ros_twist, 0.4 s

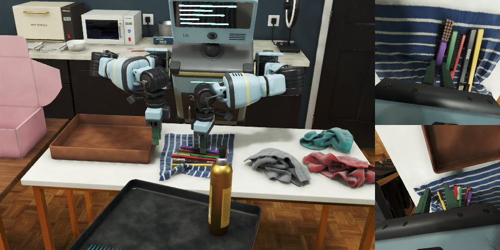R 584 -165 904, 1 1 -100, -100 0 -1, 31. L 500 -9 827, 1 1 -100, 98 -21 0, 13. Base. Camera 1674 38 1477, -90 -8 -43, -9 100 1

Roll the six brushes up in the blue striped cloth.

right_twist: {linear: {x: 0.000, y: 0.000, z: 0.000}, angular: {x: 0.00, y: 0.00, z: 0.00}}
right_gripper: {position: 0.031}
left_twist: {linear: {x: 0.001, y: -0.002, z: 0.015}, angular: {x: 0.00, y: 0.00, z: 0.00}}
left_gripper: {position: 0.010}
cmd_vel: {linear: {x: 0.000, y: 0.000}, angular: {z: 0.000}}
